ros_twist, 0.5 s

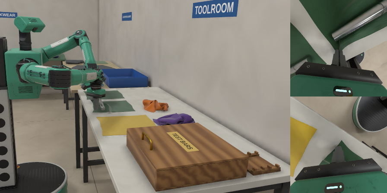R 460 -315 882, 1 0 -100, -67 75 0, 0. L 468 -79 882, 0 0 -100, -70 -72 0, 2. Base. Camera 200 -1978 1378, 32 92 -24, 95 -32 4

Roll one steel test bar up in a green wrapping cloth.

right_twist: {linear: {x: 0.017, y: -0.002, z: 0.024}, angular: {x: 0.00, y: 0.00, z: 0.00}}
right_gripper: {position: 0.000}
left_twist: {linear: {x: 0.017, y: -0.001, z: 0.024}, angular: {x: 0.00, y: 0.00, z: 0.00}}
left_gripper: {position: 0.000}
cmd_vel: {linear: {x: 0.000, y: 0.000}, angular: {z: 0.000}}
